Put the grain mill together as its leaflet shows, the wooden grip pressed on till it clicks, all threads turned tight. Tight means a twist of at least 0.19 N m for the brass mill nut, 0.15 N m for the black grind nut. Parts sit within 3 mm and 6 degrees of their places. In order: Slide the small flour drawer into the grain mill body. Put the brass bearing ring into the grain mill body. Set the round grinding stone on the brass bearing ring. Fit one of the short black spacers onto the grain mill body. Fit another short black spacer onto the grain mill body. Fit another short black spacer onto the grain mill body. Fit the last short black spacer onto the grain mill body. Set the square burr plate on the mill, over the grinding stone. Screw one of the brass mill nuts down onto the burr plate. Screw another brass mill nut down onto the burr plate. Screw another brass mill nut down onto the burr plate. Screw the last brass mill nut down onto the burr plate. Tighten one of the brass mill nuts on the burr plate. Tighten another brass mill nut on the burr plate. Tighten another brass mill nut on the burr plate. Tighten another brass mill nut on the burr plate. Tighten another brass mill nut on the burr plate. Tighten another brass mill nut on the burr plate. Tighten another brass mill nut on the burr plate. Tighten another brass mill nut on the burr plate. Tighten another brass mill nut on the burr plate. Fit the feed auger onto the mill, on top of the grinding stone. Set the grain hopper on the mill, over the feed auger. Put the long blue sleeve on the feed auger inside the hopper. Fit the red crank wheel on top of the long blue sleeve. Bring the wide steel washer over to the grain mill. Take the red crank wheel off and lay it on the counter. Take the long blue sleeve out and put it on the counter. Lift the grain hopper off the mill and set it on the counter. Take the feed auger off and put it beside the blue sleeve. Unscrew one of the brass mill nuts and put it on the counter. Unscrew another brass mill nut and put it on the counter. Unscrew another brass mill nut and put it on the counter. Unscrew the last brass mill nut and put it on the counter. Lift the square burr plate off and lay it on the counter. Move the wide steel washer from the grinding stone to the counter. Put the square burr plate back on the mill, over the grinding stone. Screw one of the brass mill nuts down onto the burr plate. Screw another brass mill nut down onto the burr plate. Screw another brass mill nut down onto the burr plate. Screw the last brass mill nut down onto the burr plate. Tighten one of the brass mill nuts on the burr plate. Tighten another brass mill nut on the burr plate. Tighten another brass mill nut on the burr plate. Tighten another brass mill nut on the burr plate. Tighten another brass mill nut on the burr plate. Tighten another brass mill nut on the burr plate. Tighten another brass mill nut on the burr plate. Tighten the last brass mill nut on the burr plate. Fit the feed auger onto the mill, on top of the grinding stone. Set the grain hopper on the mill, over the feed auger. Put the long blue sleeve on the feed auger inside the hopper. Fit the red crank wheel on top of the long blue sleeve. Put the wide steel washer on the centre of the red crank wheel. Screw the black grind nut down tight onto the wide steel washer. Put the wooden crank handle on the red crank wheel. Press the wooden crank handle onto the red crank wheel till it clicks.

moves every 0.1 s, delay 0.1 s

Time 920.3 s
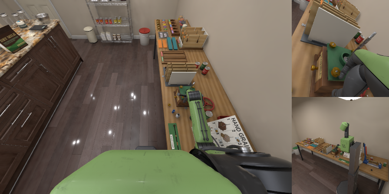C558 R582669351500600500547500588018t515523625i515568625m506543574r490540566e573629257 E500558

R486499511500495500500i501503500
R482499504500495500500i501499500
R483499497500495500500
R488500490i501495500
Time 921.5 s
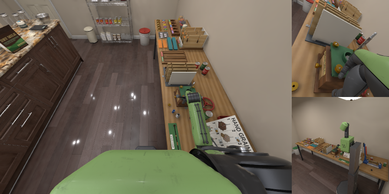C558 R580669348500600500546500589017t515523625i515567625m506543574r490540566e573630254 E500558

R503499513i500503500
R497499514501498500500i500504500
R492499512501496500500
R487499509500495500500
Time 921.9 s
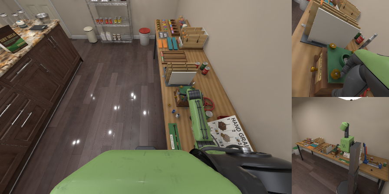C558 R581669353500600500546500589020t515523625i514573625m506543574r490540566e572629258 E500558

R483499504500495500500i501498500
R483500497500495500500i502495500
R487500491500496500500i502493500
R493500486i501491500
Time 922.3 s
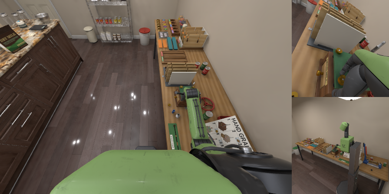C558 R577669354500600500541500591022t515523625i514577626m506543574r490540566e569630258 E500558

R498501484500500500500i501490499
R505501485500503500500i500490499
R511501487499505500500i499493498
R516501492500506500500
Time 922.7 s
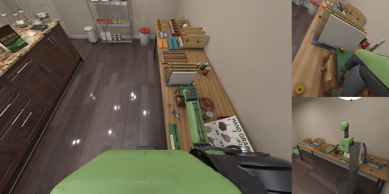C558 R576669349500600500541500591017t515523625i517567625m506543574r490540566e570631253 E500558

R516501499500505500500i498502500
R512500506500504500500i499505501
R507499511i499505501
R502500513i500506501
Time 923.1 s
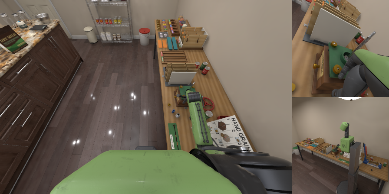C558 R580669349500600500547500588016t515523625i515565624m506543574r490540566e573630253 E500558

R498500514500499500500i500507501
R497500510500498500500i500507501
hold
hold
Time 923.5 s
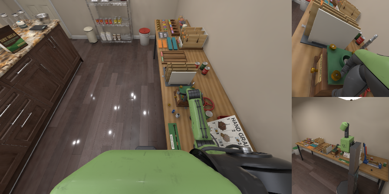C558 R581669353500600500547500588020t515523625i515573626m506543574r490540566e572629257 E500558

R498499500i500499500
R498499500i500497500
R494500503500498500500
R489500505500496500500i501495499
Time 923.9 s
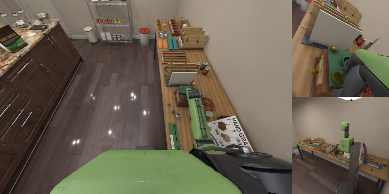C558 R581669353500600500546500589021t515523625i515575626m506543574r490540566e572629258 E500558

R486500502500495500500i501494499
R485500496500495500500i501493499
R488500490i501492499
R493500486i501491499
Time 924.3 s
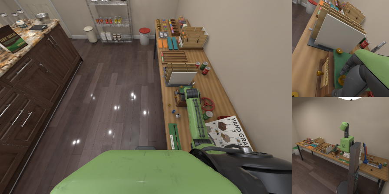C558 R576669354500600500541500591021t515523625i515576626m506543574r490540566e569630257 E500558

R500500484i500490499
R506501485499502500500i500492499
R512501488499504500500i499496499
R515500493500506500500i499501500
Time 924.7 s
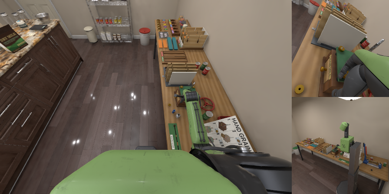C558 R576669349500600500541500591016t515523625i516565625m506543574r490540566e571631253 E500558

R514500500500505500500i499503500
R512500506500504500500i499505501
R508500511i499505501
R504500514i499508501
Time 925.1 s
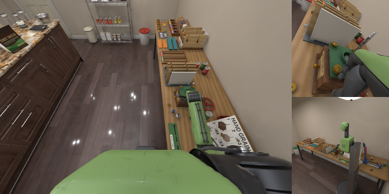C558 R580669348500600500547500588015t515523625i516564624m506543574r490540566e573630253 E500558

R498500514500498500500
R492500513500496500500i500505501
R486499509500495500500
R483499504500495500500i501499500
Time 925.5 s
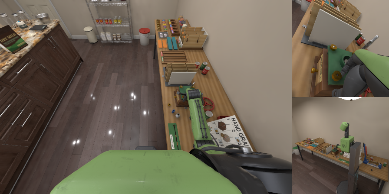C558 R580669353500600500546500589020t515523625i514574626m506543574r490540566e571629258 E500558

R485499497500495500500
R488500491i501494499
R494500486i501494499
R499501485i501492499
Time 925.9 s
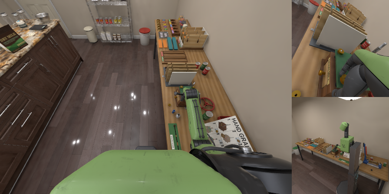C558 R575668353500600500540500592022t515523625i515577626m506543574r490540566e569630257 E500558

R506501485500503500500i500491499
R512501487500505500500i499493499
R516500492499506500500
R517501499499505500500i498502501
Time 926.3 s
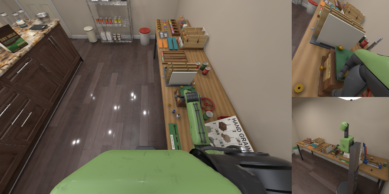C558 R577668348500600500543500590016t515523625i516566624m506543574r490540566e572630252 E500558

R513500507500504500500i498503501
R508500512500503500500i499504501
R503499513500501500500i500504500
R498499514500498500500i500506501
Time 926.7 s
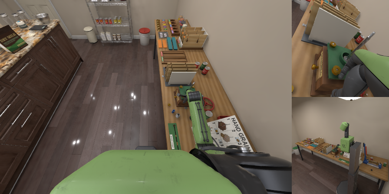C558 R581669349500600500548500588016t515523625i515566625m506543574r490540566e573629254 E500558

R492500513500496500500
R486499511500495500500i501503500
R483500504500494500500
R483499497501495500500i501496499
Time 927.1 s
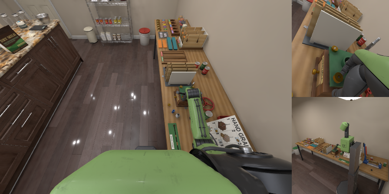C558 R579669354500600500544501590021t515523625i514576626m506543574r490540566e570629259 E500558

R488499490500497500500i501495500
R494500486500498500500i500493500
R500501486500500500500i500493499
R506501486500503500500
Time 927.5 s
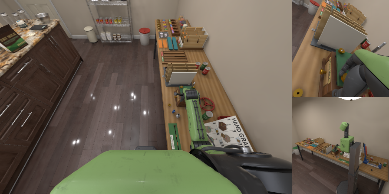C558 R575668351500600500539500592019t515523625i516572626m506543574r490540566e569631254 E500558

R512501489499505500500i499498499
R514501494500505500500i498502500
R514501501500505500500i498503501
R512500506500505500500i499504501
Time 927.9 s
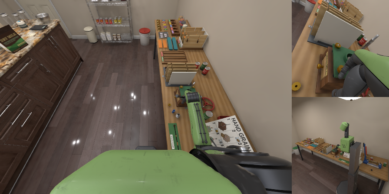C558 R579669348500600500545500589017t515523625i515567624m506543574r490540566e573630252 E500558

R508499511i499504501
R503500513
R497500513500498500500i500502500
R492500511500496500500
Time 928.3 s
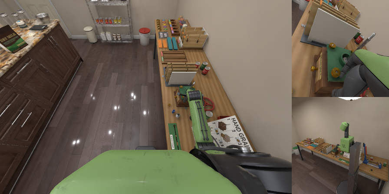C558 R582669352500600500548500588019t515523625i514572626m506543574r490540566e572629257 E500558

R487499508500495500500
R485499503500494500500i501496500
R485499496500495500500i501494500
R488500490500497500500
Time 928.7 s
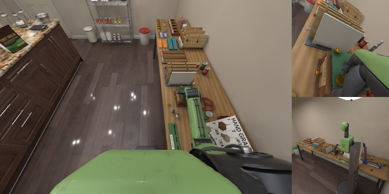C558 R578668354500600500542500591021t515523625i514575626m506543574r490540566e570629258 E500558

R494501486i501493499
R500501485i500494499
R506501486500503500500
R511500489500505500500
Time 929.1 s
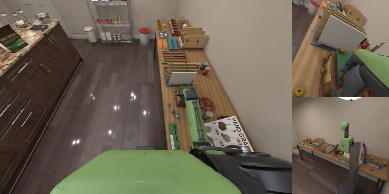C558 R575668350500600500540500592017t515523625i516568625m506543574r490540566e570631254 E500558

R514500494499505500500i499502500
R514500500499505500500i499504500
R511500507500504500500i499504500
R508500511i499504500
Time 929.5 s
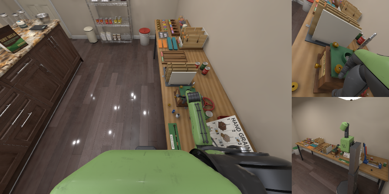C558 R579668348500600500546500589017t515523625i516567625m506543574r490540566e573630253 E500558

R503500513i499504501
R498500513500498500500
R492500511500496500500
R487500508500495500500
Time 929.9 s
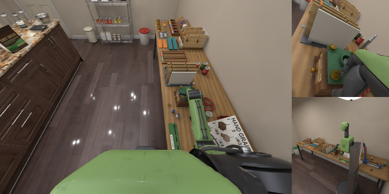C558 R581668352500600500547500588020t515523625i514573626m506543574r490540566e572629257 E500558

R485500502500495500500i501497500
R486499496500496500500i501495499
R489499490500497500500i501494499
R494500486i501494499
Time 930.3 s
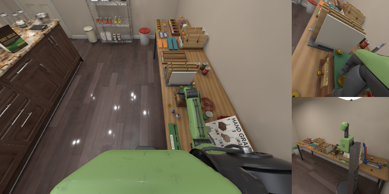C558 R576668354500600500541500591021t515523625i515575626m506543574r490540566e569630258 E500558

R500501485500501500500i500494499
R507501485500503500500
R511501489500504500500
R514501494499505500500i499502501
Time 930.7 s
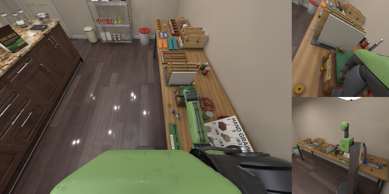C558 R576668349500600500541500591017t515523625i516566624m506543574r490540566e570631253 E500558

R514501501499505500500i499503501
R512500506500505500500i499504501
R508499511i499504500
R503500513500500500500i499503500
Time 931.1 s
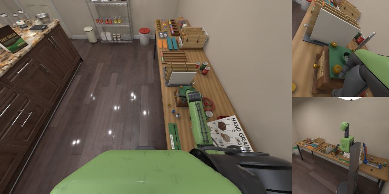C558 R581668349500600500548500588018t515523625i515569625m506543574r490540566e573629254 E500558

R497500513500498500500
R493500512500497500500
R496499512i501499500
R500500511i501497500
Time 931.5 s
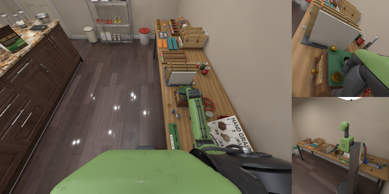C558 R580668354500600500546500589020t515523625i514573626m506543574r490540566e571629259 E500558

R502499507
hold
R501500500
hold
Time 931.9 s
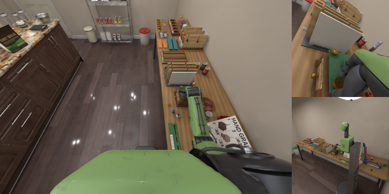C558 R581668357500600500546500589019t515523625i515571626m506543574r490540566e571628261 E500558

Rt500505500i500495500
Rt500506500i500494500
Rt500506500i500494500
Rt500505500i500494500
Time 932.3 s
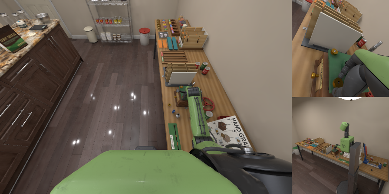C558 R581668357500600500546500589012t515528625i515567626m506543574r490540566e571628261 E500558

Rt500502500i501494500
Rt500502499i500497499
Rt500507498i501494498m500500499
Rt501512497i501490497m500500497r500500497
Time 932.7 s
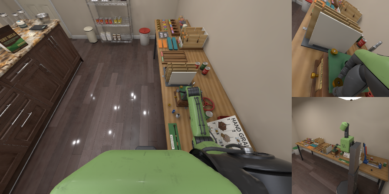C558 R581668357500600500546500589010t515528625i515564626m506543574r490540566e571628261 E500558

Rt501513496i502488496
Rm500500497r500500497
Rm500500497r500500497
Rt501512497m500500497
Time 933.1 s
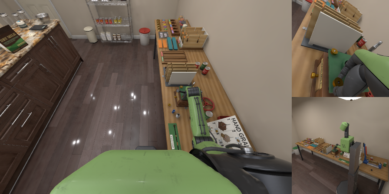C558 R581668357500600500546500589008t515530624i516563625m506543570r490540562e571628261 E500558

Rm500500497r500500497
hold
R500499500i501489497m500500497r500501497
R500498500
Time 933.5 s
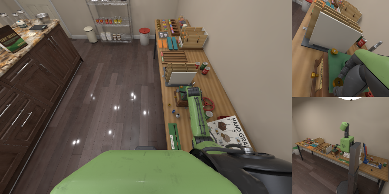C558 R581668357500600500546500589008t515530624i516563625m506543567r490540559e571628261 E500558

R500497500t502513497m500500497
R500496500r500501499
R499495500500500500500
R499495500m500501499r500501499
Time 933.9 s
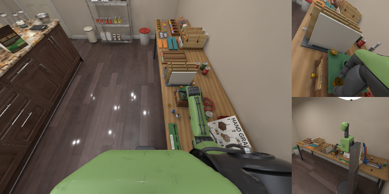C558 R581667357500600500546500589008t515530624i515563625m507543564r490541557e571628261 E500558

R499494500
R500494500t501512497m500501499r499501499
hold
R500499500500500500500
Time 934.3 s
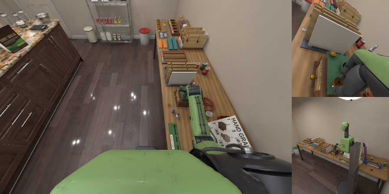C558 R581665357501600500546500589009t515530625i515564625m507545563r489543556e572628262 E500558

hold
hold
R498489503
R495482507
R486494517499495501500
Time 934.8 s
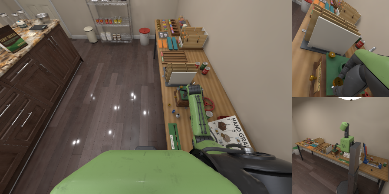C558 R580662358501600500546500589009t515530625i515564625m507545563r489543556e572628262 E500558

R476515526499489501500
R468524530499486501500
R466525529500486500500
R465526526501486500500
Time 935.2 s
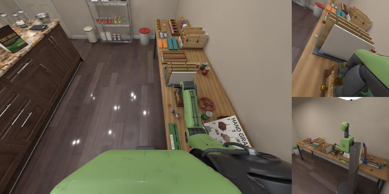C558 R570668368500600498532502595009t515530625i515564625m507545563r489543556e564627270 E500558

R466528522501487500500
R473533515501490500500
R483537508501494500500
R492535503501497500500
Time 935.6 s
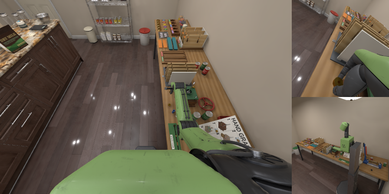C558 R558681376500600499516501599009t515530625i515564625m507545563r489543556e555625279 E500558

R497527501
R500515499
R500505499
hold
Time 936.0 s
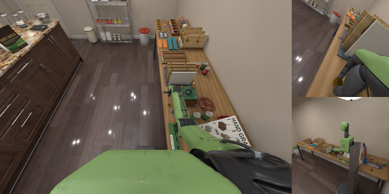C558 R556690376500600500514500599009t515530625i515564625m507545563r489543556e553623281 E500558

R500500500500500500500
R500500500
R500501500
R500507501
R500514502500499500500
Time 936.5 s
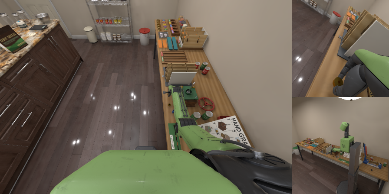C558 R556691376500600500514500599009t515530625i515564625m507545563r489543556e553623281 E500558

R499517503
R500516503
R500509502
hold
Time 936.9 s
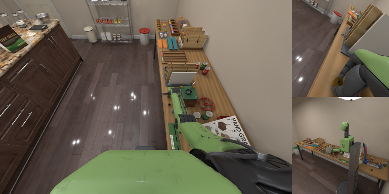C558 R556697377500600500513500599009t515530625i515564625m507545563r489543556e553621285 E500558

hold
hold
Rt500509498i501490498
R500499500t500503499i500497499
